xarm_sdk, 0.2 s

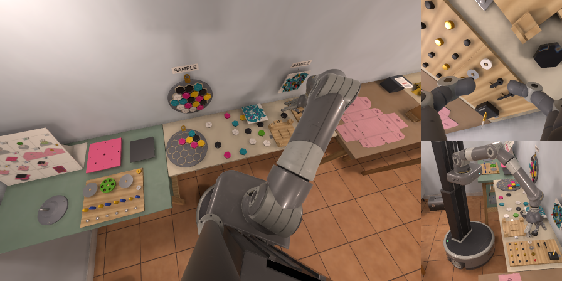R 777 -238 76, 13 -27 -95, 25 94 -23, 46, tips 0 -36 158, 30 122 159, 0 34 160, -30 122 159. Base. Head 19 64. Camera -2 176 878, 41 14 -90, 32 -95 0
arm.set_servo_cartesian([776.7, -237.6, 75.6, -166.6, 11.0, 167.5])
arm.set_gripper_position(259)
arm.move_thumb(0.0, -36.1, 158.1)
arm.move_index(30.3, 122.5, 158.7)
arm.move_middle(0.0, 33.7, 160.2)
arm.move_ring(-30.3, 122.2, 159.2)
base.move(0.0, 0.0, 0.0)
head.move(18.7, 64.3)

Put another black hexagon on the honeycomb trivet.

arm.set_servo_cartesian([775.9, -196.0, 71.2, -170.8, 8.3, 163.2])
arm.set_gripper_position(260)
arm.move_thumb(0.0, -35.8, 158.1)
arm.move_index(30.3, 124.0, 157.3)
arm.move_middle(0.0, 33.2, 160.1)
arm.move_ring(-30.3, 126.0, 155.4)
base.move(0.1, 0.0, 0.0)
head.move(18.6, 64.2)
